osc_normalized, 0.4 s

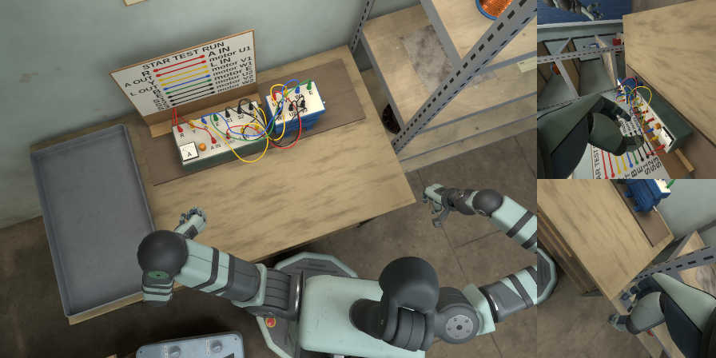R 382 -257 972, -28 -17 -94, 81 49 -33, 17, tips 13 18 104, 13 60 105, 5 36 63, -8 34 56. L 259 456 1079, 63 38 -68, -52 85 0, 18, tips 12 -18 104, 12 -60 105, 6 -37 62, -8 -34 55. Base. Camera 96 211 2268, 24 3 -97, 11 -99 0

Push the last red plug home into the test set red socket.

[0.002, 0.000, -0.001, 0.000, 0.000, 0.000, 0.57, 0.000, 0.000, 0.000, 0.000, 0.000, 0.000, 0.000, 0.000, 0.000, 0.000, 0.000, 0.000, -0.047, -0.019, 0.014, 0.000, 0.000, 0.000, 0.56, 0.000, 0.000, 0.000, 0.000, 0.000, 0.000, 0.000, 0.000, 0.000, 0.000, 0.000, 0.000, 0.000, 0.000, 0.000]
